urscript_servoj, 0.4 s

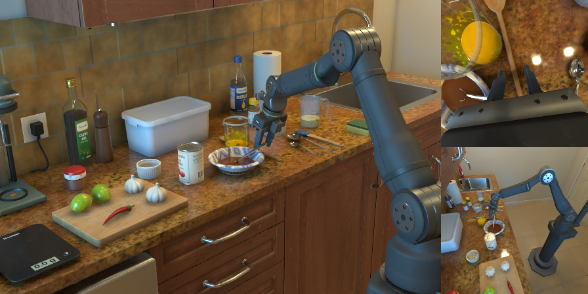R joints 18 46 66 7 49 -18, 706 -196 37, 34 -2 -94, -5 -100 0, 40. Camera -546 1115 725, 69 -62 -36, -68 -74 -3
servoj([0.3058, 0.7980, 1.1586, 0.1161, 0.8478, -0.3224])
rq_move(162)

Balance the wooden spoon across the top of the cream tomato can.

servoj([0.3023, 0.8211, 1.1727, 0.1196, 0.8116, -0.3244])
